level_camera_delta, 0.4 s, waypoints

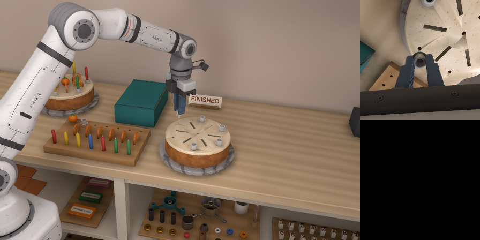R 21 613 1090, 0 100 -1, 55 0 -83, 18. Base. Camera 752, 2 52 86, 100 -4 0

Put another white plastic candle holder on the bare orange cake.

R500519500500500500482 B500500500
